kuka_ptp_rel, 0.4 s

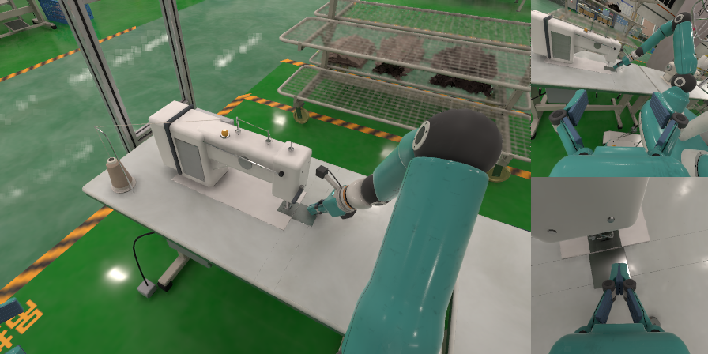R joints 65 22 116 73 28 42, 363 -542 698, 62 4 -79, 6 -100 0, 0. L joints 9 28 107 60 81 65, 447 66 938, -10 -99 -13, -94 5 33, 96. Torso joints 378. Camera 115 -59 1358, 47 -52 -71, -74 -67 0

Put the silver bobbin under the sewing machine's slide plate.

R: PTP_REL {A1 5.85, A2 -1.43, A3 1.33, A4 -2.47, A5 3.70, A6 -2.23}
R: GRIP(0.2)
L: PTP_REL {A1 0.02, A2 -0.05, A3 0.05, A4 0.00, A5 0.01, A6 -0.03}
